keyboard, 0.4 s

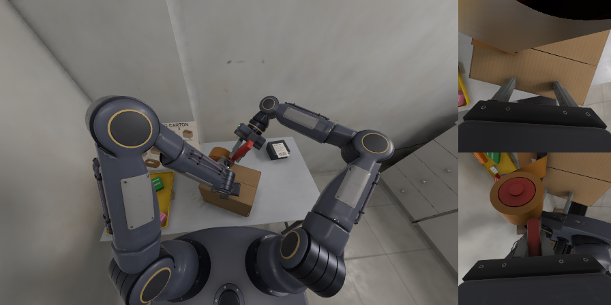R 23 475 345, -57 59 -58, 81 49 -31, 22. L -8 659 285, 5 97 26, 98 0 -18, 80. Base. Camera 867, 0 79 61, 100 0 0

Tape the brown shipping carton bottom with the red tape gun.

R> d62 f8 s23 i2 j6 x22
